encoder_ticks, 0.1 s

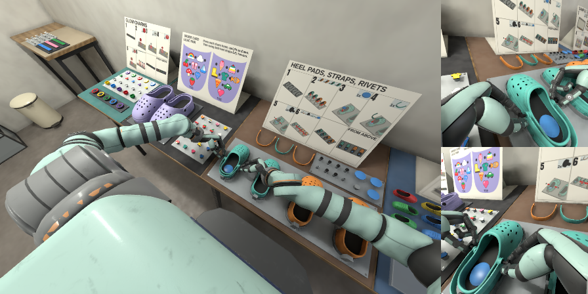R joints 56 23 -83 100 33 -46 135, 353 145 40, -31 74 -60, 94 15 -29, 1, tips 14 29 105, 14 50 106, 5 37 55. L joints 2 64 -23 107 115 -50 30, 353 250 41, -32 -74 -59, -94 17 29, 2, tips 13 -29 105, 13 -50 105, 6 -37 56. Torso joints 290. Base. Camera 93 45 594, 43 35 -83, 57 -82 -4
2685,2311,1108,3190,2428,1525,3581,1,14,29,105,14,50,106,5,37,55,2076,2776,1783,3262,3351,1482,2391,2,13,-29,105,13,-50,105,6,-37,56,290,0,0,2048

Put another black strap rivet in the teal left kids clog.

2683,2304,1110,3184,2425,1523,3583,0,15,36,103,14,43,104,5,37,55,2077,2771,1778,3262,3342,1486,2393,0,14,-34,103,13,-46,104,5,-37,56,290,0,0,2048
